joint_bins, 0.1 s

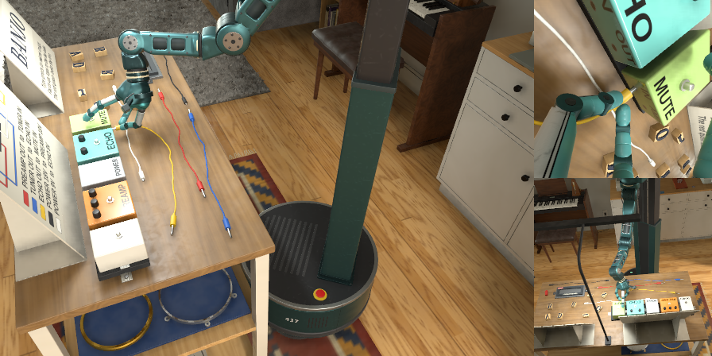R joints -19 29 64 24 -96 34, 549 196 870, 47 18 -86, 85 -37 38, 63, tips 0 -9 148, 85 49 144, -11 7 150. Torso joints 754. Base. Camera -137 1138 1668, 19 -71 -68, -96 -26 1

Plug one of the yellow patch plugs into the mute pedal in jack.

127 130 125 128 129 128 132 128 128 128 128 128 128 128 128 128 128 128 128 128
